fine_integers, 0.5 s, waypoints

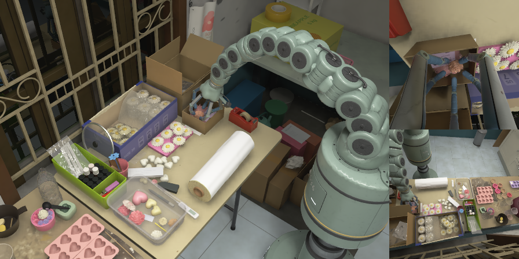R 455 -500 811, 25 -24 -94, 92 -24 30, 46, tips 0 -30 191, 27 -9 191, 17 23 191, -17 23 191, -28 -9 191. Camera 659 782 1977, -10 -71 -70, -99 12 2
45499,-49976,81108,22323,16747,727,4564,0,-2998,19123,2725,-885,19112,1679,2311,19089,-1676,2307,19112,-2755,-895,19104

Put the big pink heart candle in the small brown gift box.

43008,-45490,87001,22434,16719,779,4904,0,-3012,19122,2924,-953,19179,1793,2492,19154,-1784,2481,19181,-2991,-942,19174
